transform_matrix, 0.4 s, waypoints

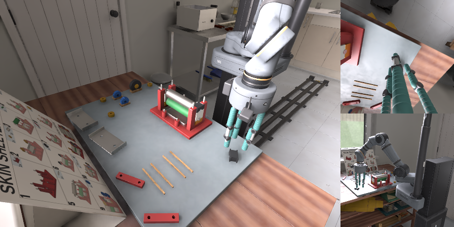R 485 304 64, 0 0 -100, -92 40 0, 45. Base. Camera 914 474 467, -54 -60 -60, -76 65 3
matrix: -0.395 -0.919 -0.003 0.485 -0.919 0.395 0.004 0.304 -0.002 0.005 -1.000 0.064; gripper: 0.045
base: 0.000 0.000 0.000

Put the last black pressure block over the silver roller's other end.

matrix: -0.397 -0.918 -0.007 0.486 -0.918 0.397 0.000 0.303 0.003 0.007 -1.000 0.043; gripper: 0.017
